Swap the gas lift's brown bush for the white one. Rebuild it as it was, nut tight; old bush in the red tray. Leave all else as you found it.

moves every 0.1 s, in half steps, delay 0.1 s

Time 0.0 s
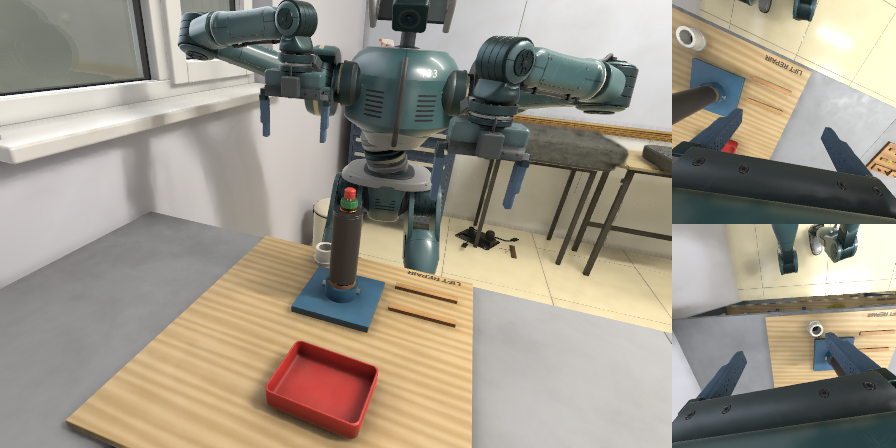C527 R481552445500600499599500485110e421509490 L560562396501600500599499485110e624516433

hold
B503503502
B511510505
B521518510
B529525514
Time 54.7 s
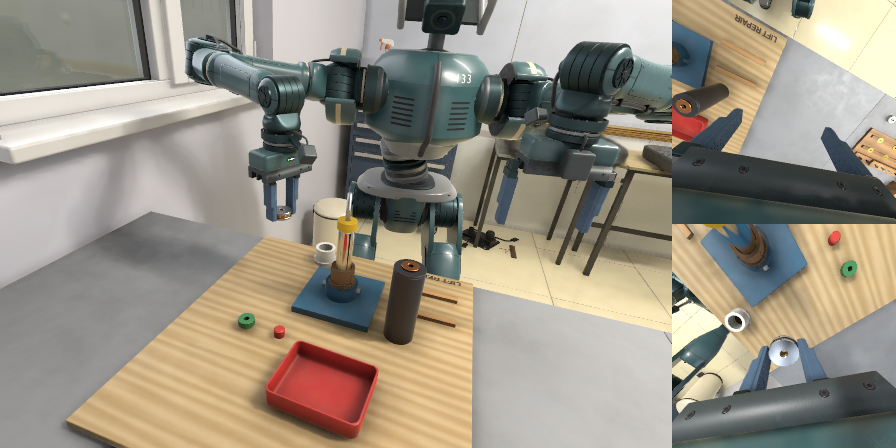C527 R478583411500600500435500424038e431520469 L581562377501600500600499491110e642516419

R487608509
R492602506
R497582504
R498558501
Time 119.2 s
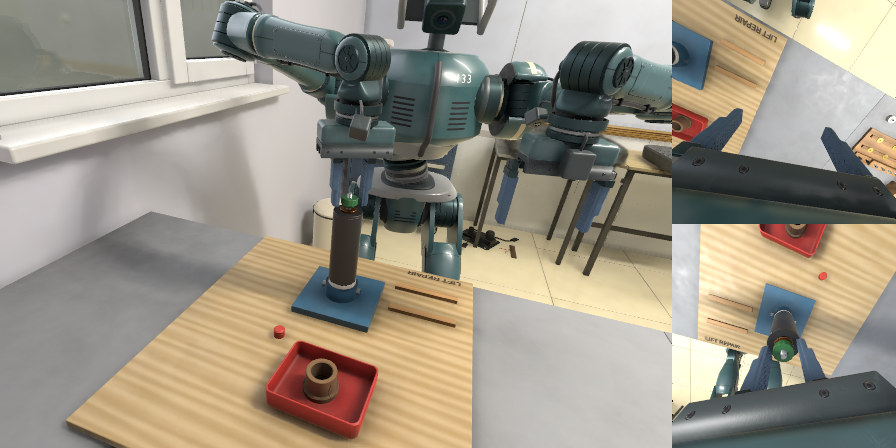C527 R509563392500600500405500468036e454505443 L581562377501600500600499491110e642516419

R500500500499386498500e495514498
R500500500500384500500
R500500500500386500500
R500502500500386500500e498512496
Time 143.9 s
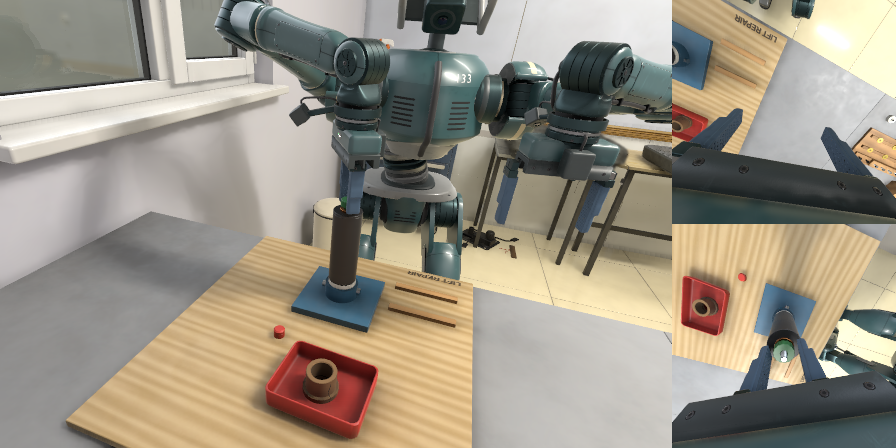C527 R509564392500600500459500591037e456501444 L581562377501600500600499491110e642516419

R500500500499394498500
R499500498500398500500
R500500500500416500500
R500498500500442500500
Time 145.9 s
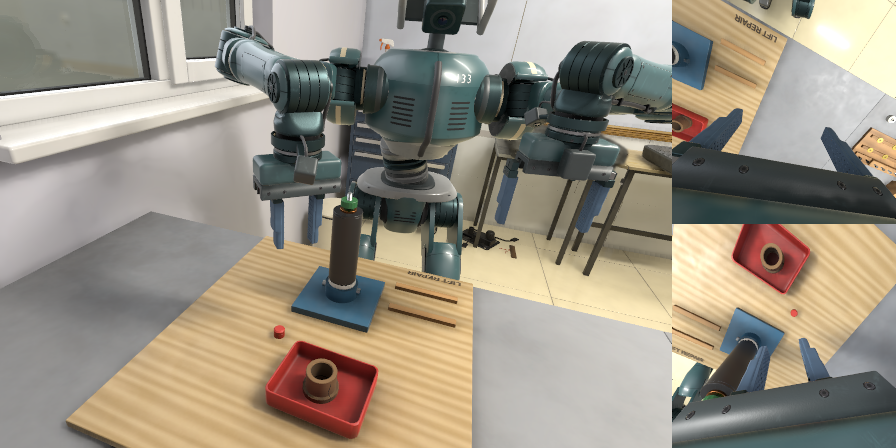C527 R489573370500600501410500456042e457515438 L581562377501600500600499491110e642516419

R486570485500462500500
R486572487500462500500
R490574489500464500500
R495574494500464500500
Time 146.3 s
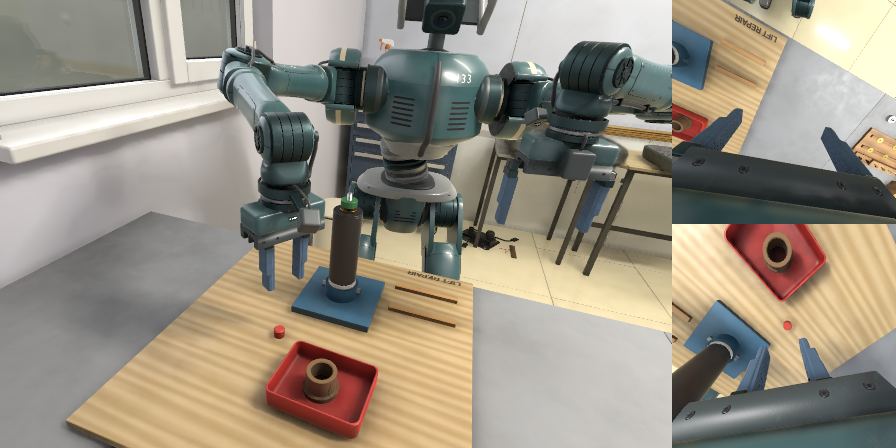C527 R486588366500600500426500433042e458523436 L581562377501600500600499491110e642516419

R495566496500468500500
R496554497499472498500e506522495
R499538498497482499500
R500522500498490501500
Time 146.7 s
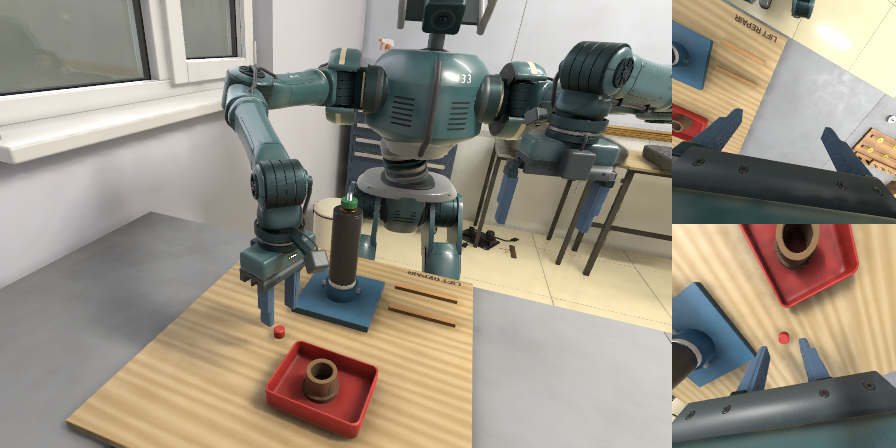C527 R485602365500600501444501417042e459530434 L581562377501600500600499491110e642516419

hold
R500502500500498500500
hold
hold
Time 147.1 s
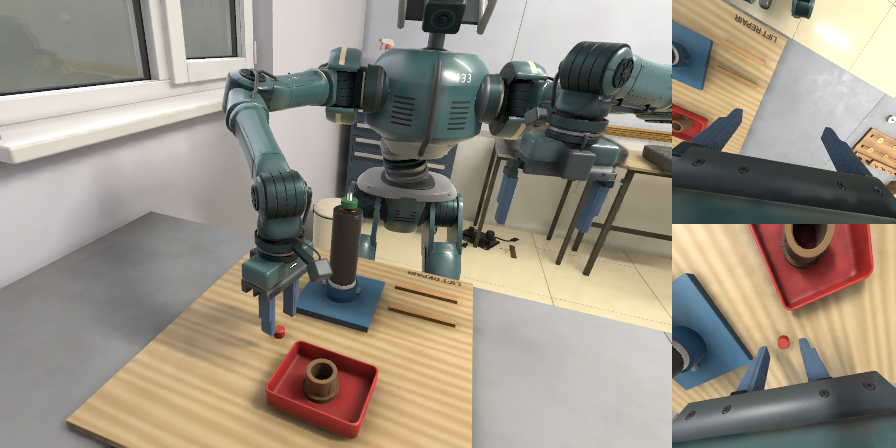C527 R485605365500600500448500415042e460531434 L581562377501600500600499491110e642516419

R500516500500500500489
R501532502
R501532502500502500500
R500522500500504500469
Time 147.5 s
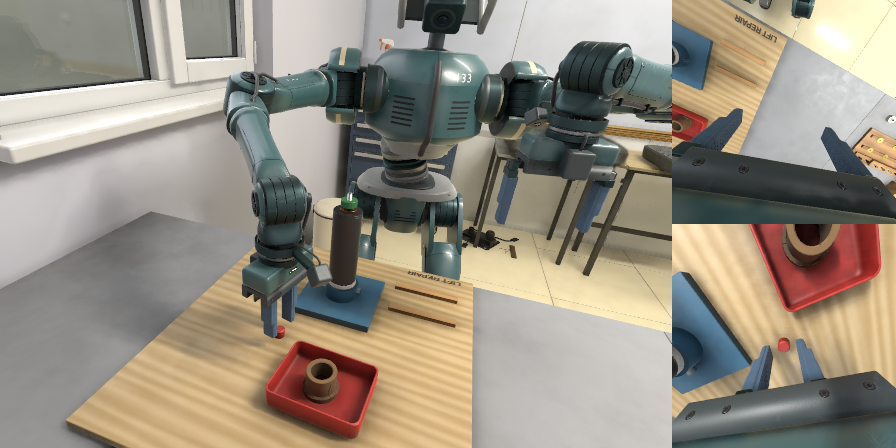C527 R485608365500600500448500415031e460533434 L581562377501600500600499491110e643516419

R500510500500502500500
R500504500500498500500
hold
hold
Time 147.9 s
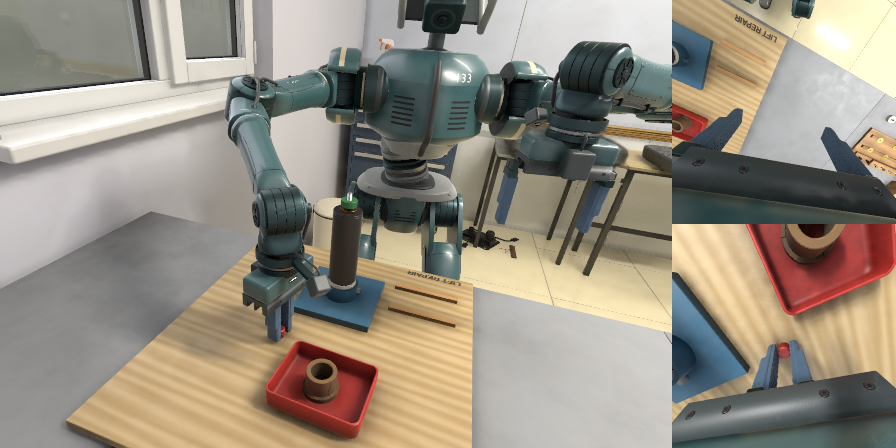C527 R485611365500600500447500415017e460535433 L581562377501600500600499491110e643516419

R498480501
R500454500
R503420501500502500500
R504400503500506500500
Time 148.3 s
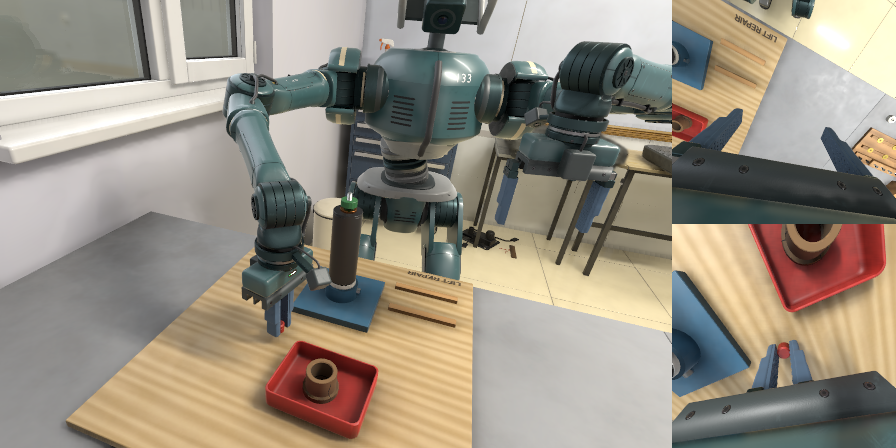C527 R485607365500600500447500415017e459532434 L581562377501600500600499491110e642516419

R508390507500506500500
R513390512502506499500
R518390518502506499500
R523392524500508500500
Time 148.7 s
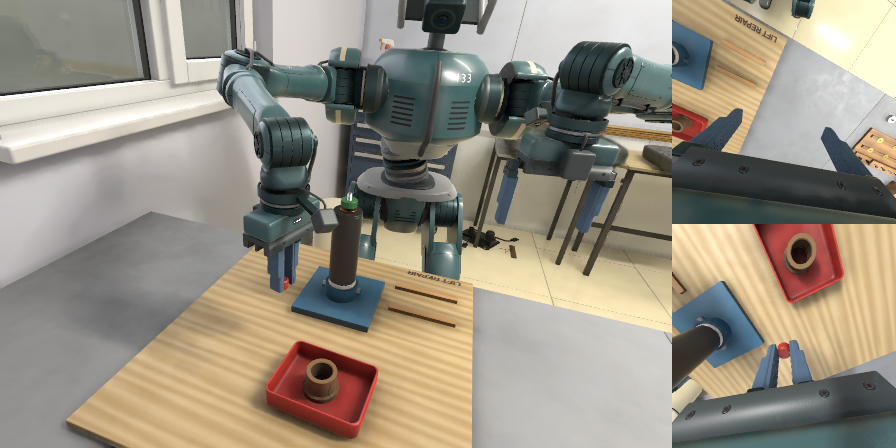C527 R487582367500600500444500417017e457519437 L581562377501600500600499491110e643516419

R532398533500508500500e497442517
R541404540502506499500
R548414550503506501500
R556424557502506499500
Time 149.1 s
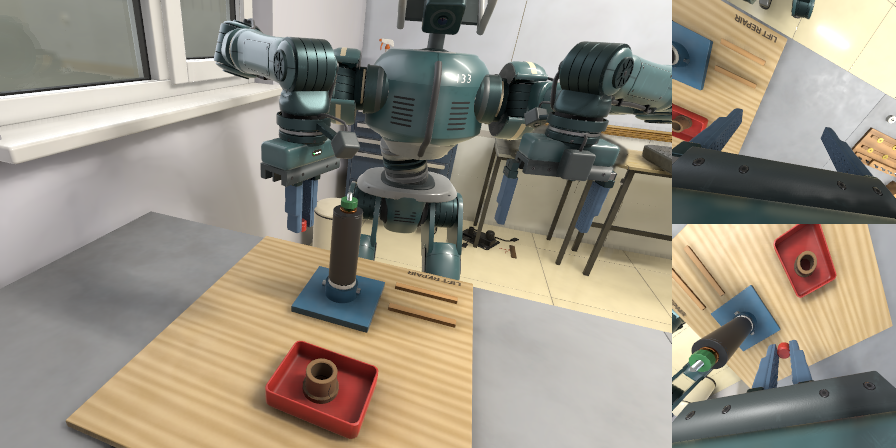C527 R493563374500600499440500420017e456511440 L581562377501600500600499491110e642516419

R563444567500506500500
R567466569500506500500
R552498554502506499500
R532524533
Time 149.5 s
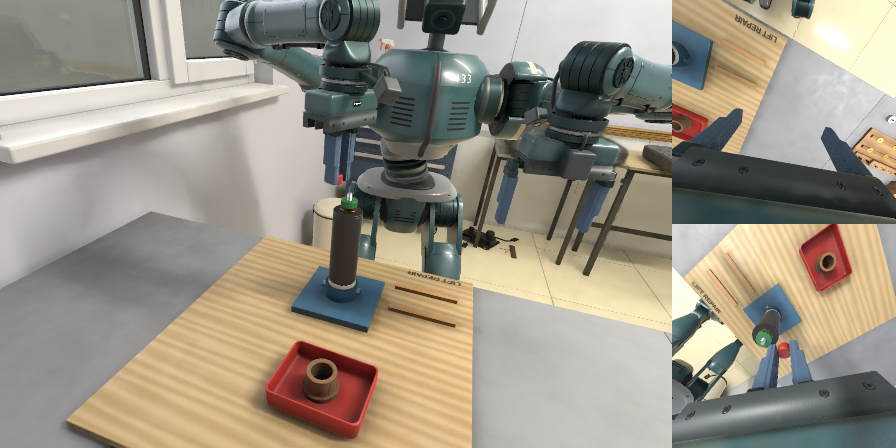C527 R505551387500600499437499423017e455503443 L581562377501600500600499491110e642516419

R514530513502502499500
R505522504
hold
R500504500
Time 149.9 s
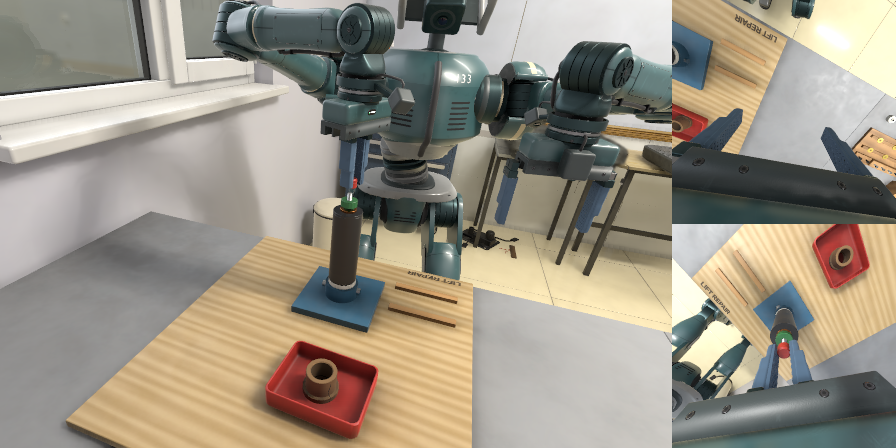C527 R510555392500600500435500424017e455505443 L581562377501600500600499491110e642516419

hold
hold
R497506499
R497510499
R498512501
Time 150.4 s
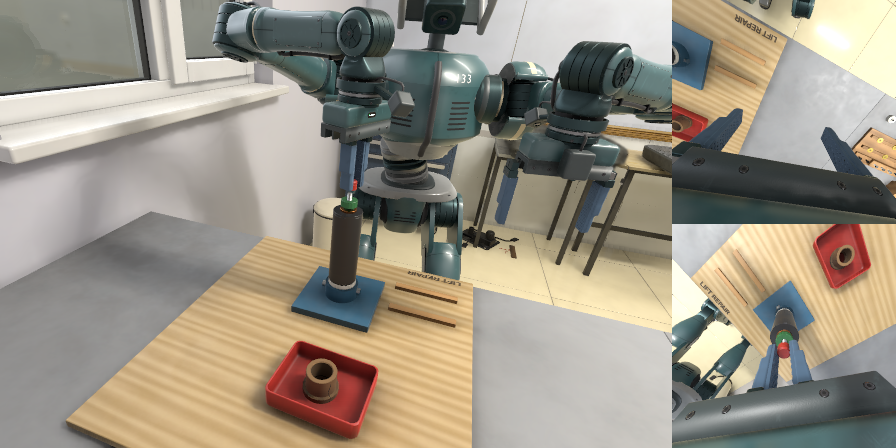C527 R510556392500600500435500424017e455505443 L581562377501600500600499491110e642516419

R500510500
hold
hold
hold
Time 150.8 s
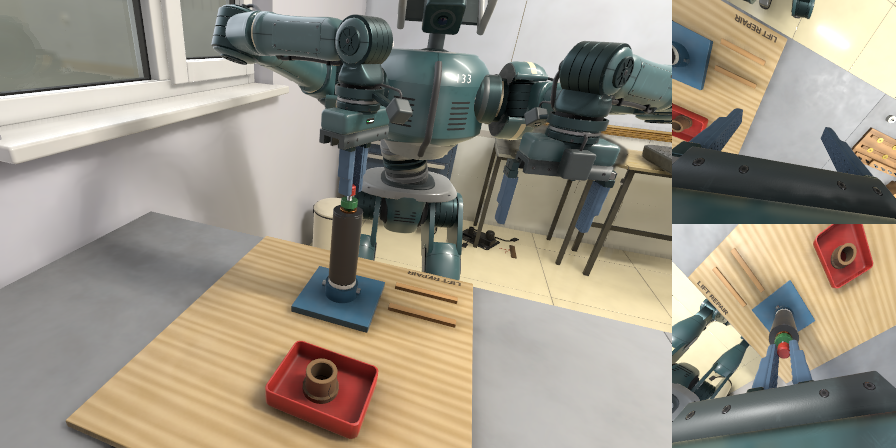C527 R509558392500600500435500424017e454506443 L581562377501600500600499491110e642516419

R500506500
R500512500
R500514500
R500512500
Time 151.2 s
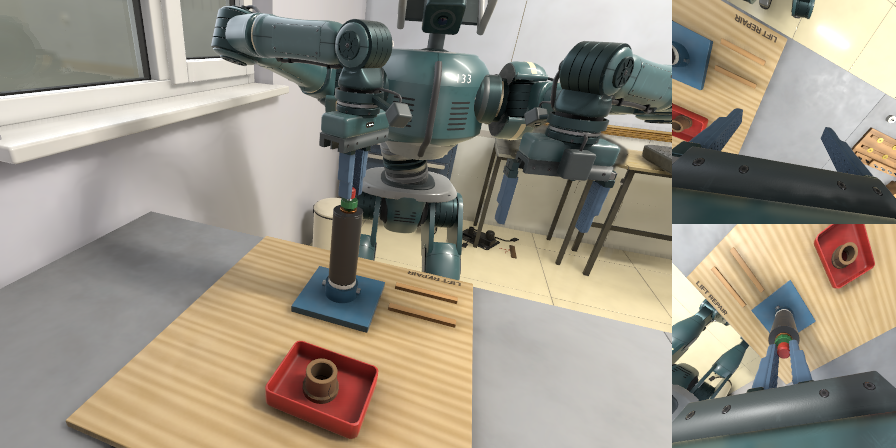C527 R509559392500600500435500424017e454506443 L581562377501600500600499491110e642516419

R500514500
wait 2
R498506501
R498498501
R498494501
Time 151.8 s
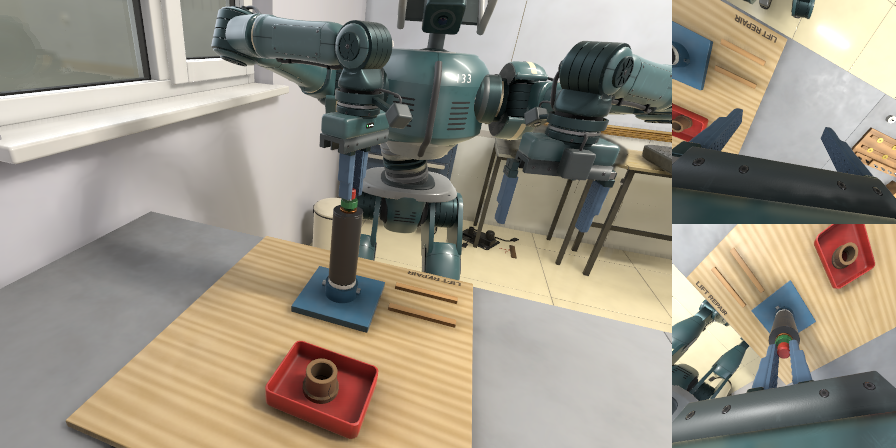C527 R509559392500600500435500424017e454507443 L581562377501600500600499491110e642516419

R497492499
R499490498
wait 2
R498494501
R498498501498500501521
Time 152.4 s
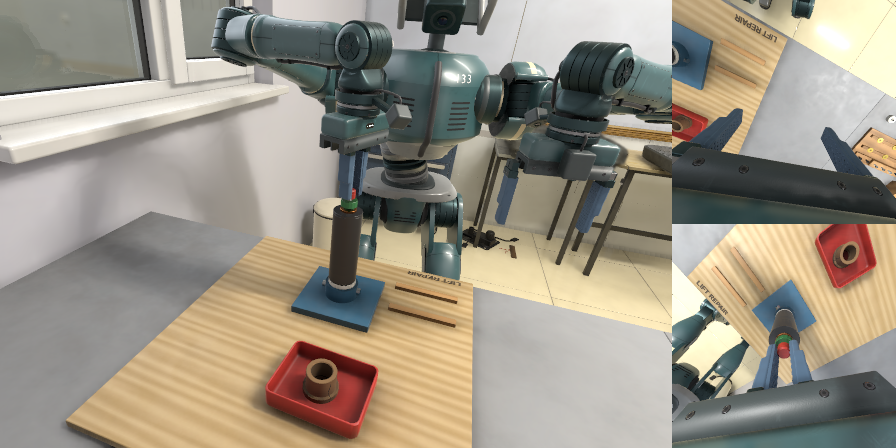C527 R509559392500600501435501424017e454507443 L581562377501600500600499491110e642516419

hold
hold
hold
hold
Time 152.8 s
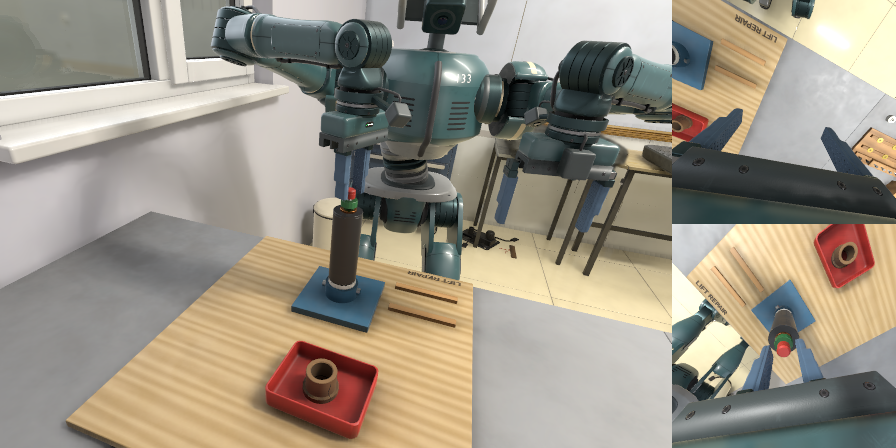C527 R509559392500600500435500424037e454506443 L581562377501600500600499491110e642516419

hold
R500498500500500500522
R501484502
R501464506e502478508
R504440525
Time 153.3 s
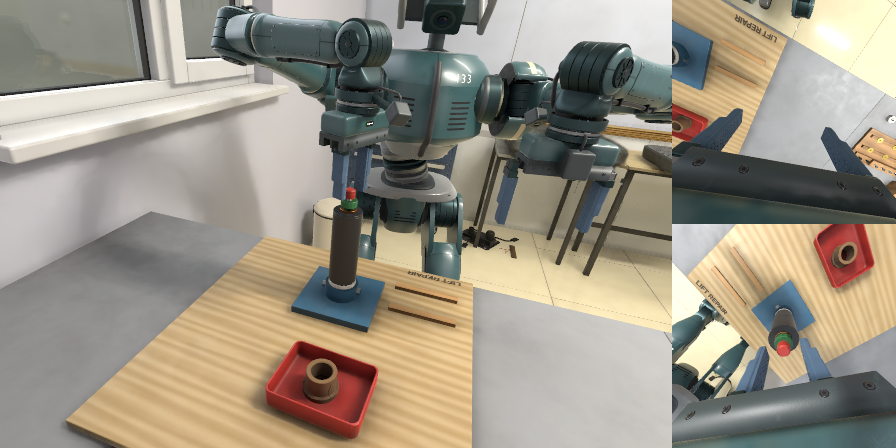C527 R509558392500600500435500424048e454506443 L581562377501600500600499491110e642516419

R505428545
R506434564
R507446571
R504464556
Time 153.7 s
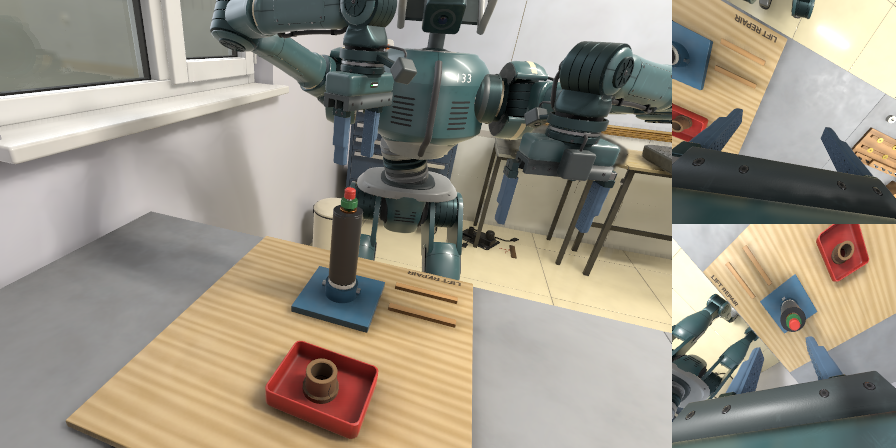C527 R510545400500600500435500424060e452500448 L581562377501600500600499491110e643516419

R502478535
R502490517
hold
hold
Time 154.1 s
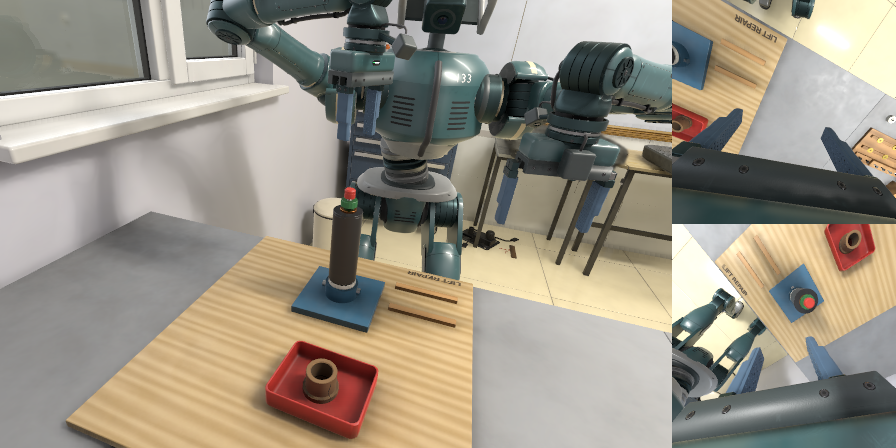C527 R511539409500600500435500424060e450497452 L581562377501600500600499491110e643516419

hold
hold
hold
hold
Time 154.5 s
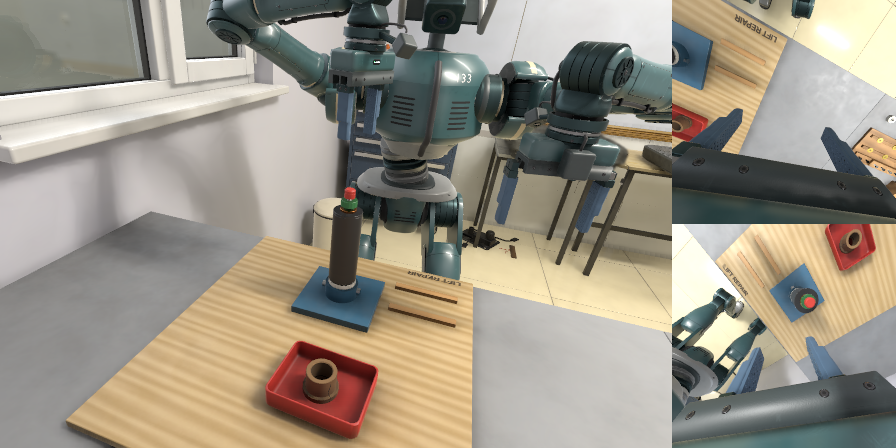C527 R511539409500600500435500424060e450497452 L581562377501600500600499491110e643516419

hold
hold
hold
hold
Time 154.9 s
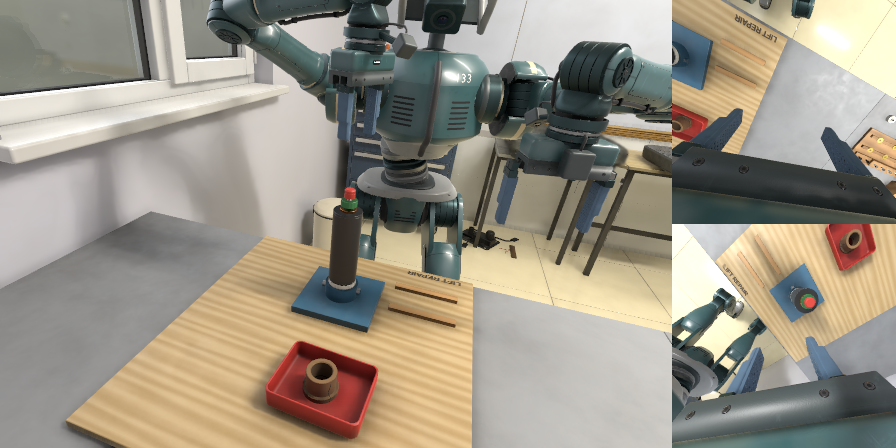C527 R511539409500600500435500424060e450497452 L581562377501600500600499491110e643516419

done
